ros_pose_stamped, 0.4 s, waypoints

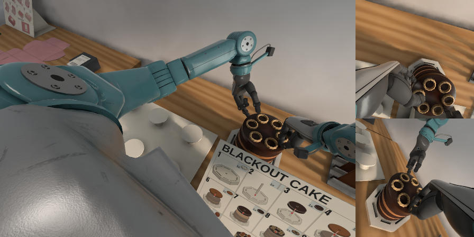R 491 72 1023, 0 0 -100, 64 77 0, 0, tips 14 41 123, 18 52 125, 7 43 68. L 515 205 1032, -20 -87 -45, -10 -44 89, 24, tips 15 -22 124, 16 -79 125, 6 -43 74. Base. Head 52 52. Camera 78 59 1484, 38 48 -79, 79 -62 0
right_pose: {position: {x: 0.4909, y: 0.0715, z: 1.0227}, orientation: {x: 0.339, y: 0.941, z: 0.000, w: 0.001}}
right_gripper: {position: 0.0000}
right_thumb: {thumb_x: 0.0141, thumb_y: 0.0409, thumb_z: 0.1229}
right_index: {index_x: 0.0183, index_y: 0.0521, index_z: 0.1254}
right_middle: {middle_x: 0.0067, middle_y: 0.0434, middle_z: 0.0683}
left_pose: {position: {x: 0.5146, y: 0.2049, z: 1.0319}, orientation: {x: 0.845, y: -0.096, z: -0.058, w: 0.522}}
left_gripper: {position: 0.0242}
left_thumb: {thumb_x: 0.0153, thumb_y: -0.0220, thumb_z: 0.1244}
left_index: {index_x: 0.0157, index_y: -0.0790, index_z: 0.1250}
left_middle: {middle_x: 0.0064, middle_y: -0.0434, middle_z: 0.0743}
base: {forward: 0.0000, left: 0.0000, turn_left: 0.000}
head: {pan: 0.905, tilt: 0.909}

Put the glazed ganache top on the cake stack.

right_pose: {position: {x: 0.4907, y: 0.0715, z: 1.0215}, orientation: {x: 0.338, y: 0.941, z: 0.000, w: 0.001}}
right_thumb: {thumb_x: 0.0143, thumb_y: 0.0432, thumb_z: 0.1221}
right_index: {index_x: 0.0184, index_y: 0.0498, index_z: 0.1247}
right_middle: {middle_x: 0.0066, middle_y: 0.0434, middle_z: 0.0691}
left_pose: {position: {x: 0.5155, y: 0.2097, z: 1.0315}, orientation: {x: 0.846, y: -0.096, z: -0.058, w: 0.522}}
left_gripper: {position: 0.0219}
left_thumb: {thumb_x: 0.0154, thumb_y: -0.0217, thumb_z: 0.1244}
left_index: {index_x: 0.0156, index_y: -0.0731, index_z: 0.1255}
left_middle: {middle_x: 0.0064, middle_y: -0.0439, middle_z: 0.0738}
